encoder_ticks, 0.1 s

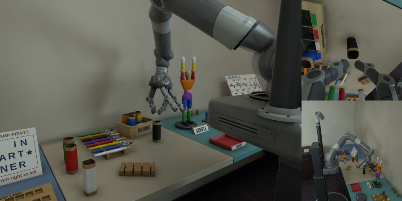R joints -48 54 -60 102 34 89 95, 560 105 157, -17 22 -96, -92 -39 7, 12, tips 0 -19 176, 30 124 157, 0 16 178, -30 122 159. Torso joints 746. Base. Camera -312 593 403, 87 -45 -20, -46 -89 0
1506,2657,1361,3214,2433,3057,3125,12,0,-19,176,30,124,157,0,16,178,-30,122,159,746,0,0,2048

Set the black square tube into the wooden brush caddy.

1493,2641,1362,3262,2434,3040,3106,12,0,-19,176,30,124,157,0,17,178,-30,125,156,746,0,0,2048
